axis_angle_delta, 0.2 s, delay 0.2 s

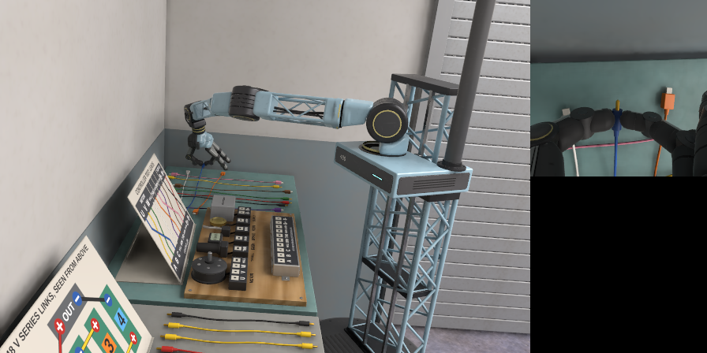R 434 -816 866, -23 -17 -96, -87 48 12, 5, tips 0 -17 158, 30 111 168, 0 12 160, -30 107 170. Base. Camera 1125 1375 1612, -40 -86 -32, -92 39 8

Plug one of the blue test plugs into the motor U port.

position: 0.6 3.7 10.0; rotation: 0.38 -0.58 -0.72 17.3; gripper: 0.0; thumb: 0.0 0.6 -0.3; index: 0.0 -0.9 0.5; middle: 0.0 -0.9 -0.4; ring: 0.0 -1.0 0.5
base: 0.0 0.0 0.0
